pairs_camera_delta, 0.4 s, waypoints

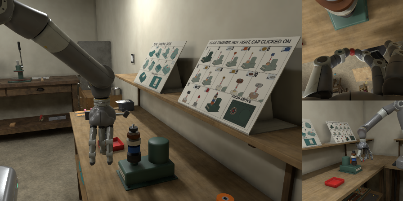R -183 188 922, 1 98 22, 7 22 -97, 11, tips 0 -20 175, 30 94 176, 0 15 177, -30 94 176. Camera 543, 0 -97 -23

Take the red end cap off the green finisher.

position x=-28 y=+91 z=+21 rotation rx=+0.5 ry=+21.2 rz=+4.8 grip=-11 thumb thumb_x=+0 thumb_y=+17 thumb_z=-7 index index_x=+0 index_y=+0 index_z=+0 middle middle_x=+0 middle_y=-26 middle_z=-13 ring ring_x=+0 ring_y=+0 ring_z=+0
